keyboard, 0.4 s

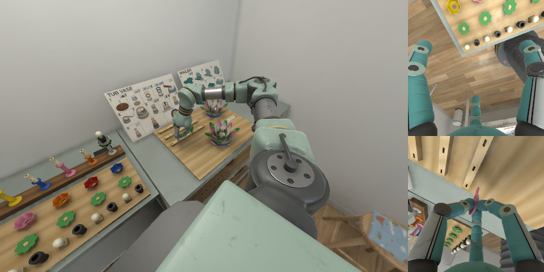R -134 507 517, -30 95 -5, 61 15 -78, 3, tips 0 -11 146, 6 5 145, -7 6 145. L -619 273 -7, 0 100 0, 63 0 78, 142, tips 0 82 147, 71 -41 147, -71 -41 147. Base. Head -51 45. Camera 613, 0 70 71, 100 0 0

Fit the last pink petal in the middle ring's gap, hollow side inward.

R> d108 r21 s17 i9 e10 j3 x3 index 1 -1 1 middle -1 -1 0 L> d1
